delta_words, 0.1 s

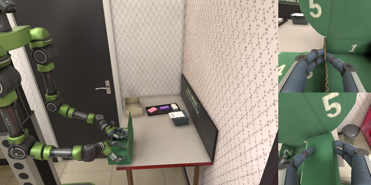R -163 856 868, 72 66 22, 2 29 -96, 54, tips 0 -37 145, 12 34 147, -12 34 146. L -160 886 1071, 92 37 -8, -9 0 -100, 0, tips 0 7 145, 12 -7 147, -12 -7 145. Base. Camera 1797, -3 45 89, 100 6 0

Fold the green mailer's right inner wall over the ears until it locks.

R right 20 down 17 near 1 tipnear 5 cw 2 tipleft 1 open 1t500501500i500501500m500500500 L down 1 tipright 1t500477487i500526485m500519490 B500500500
